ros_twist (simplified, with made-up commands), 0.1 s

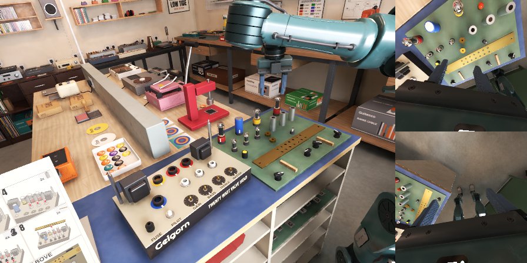R 481 -10 324, 0 0 -100, 0 -100 0, 110. L 316 447 225, 0 0 -100, 7 -100 0, 60. Base. Camera -475 520 542, 82 24 -52, 21 -97 -12

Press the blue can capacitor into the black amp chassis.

right_twist: {linear: {x: 0.000, y: 0.000, z: 0.000}, angular: {x: 0.00, y: 0.00, z: 0.00}}
right_gripper: {position: 0.110}
left_twist: {linear: {x: 0.063, y: 0.183, z: -0.141}, angular: {x: 0.01, y: 0.01, z: 0.19}}
left_gripper: {position: 0.050}
cmd_vel: {linear: {x: 0.000, y: 0.000}, angular: {z: 0.00}}
